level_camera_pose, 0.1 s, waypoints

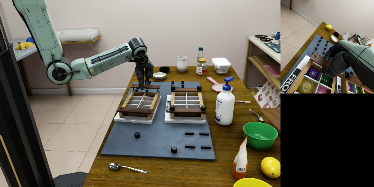R -16 481 1122, 0 100 0, 26 1 97, 31, tips 19 30 149, 31 80 150, 8 81 150, -14 52 67. Base. Camera 577, -3 43 90, 100 7 0
R496620530500600500526501597031t500500500i500500500m500500500r500500500 B500500500

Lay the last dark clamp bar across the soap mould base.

R496621531500600499527501596017t501510498i499494499m500496499
